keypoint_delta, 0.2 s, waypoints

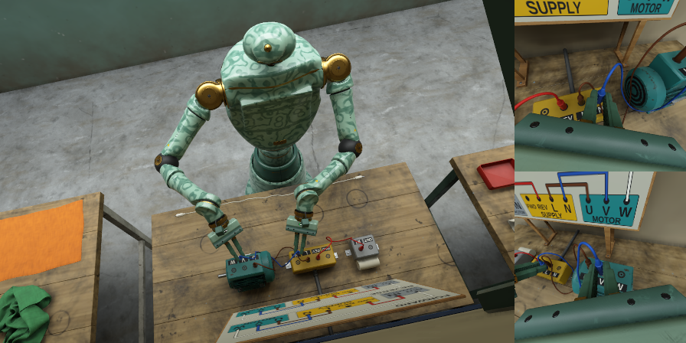R -166 1097 269, 45 58 -68, -81 -7 -58, 12. L 45 1190 308, -16 59 -79, -96 8 26, 12. Base. Camera 1320, -8 87 48, 100 9 0

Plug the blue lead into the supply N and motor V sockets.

R504514492491479478509483494 L497516490512477482490481491 B500500500
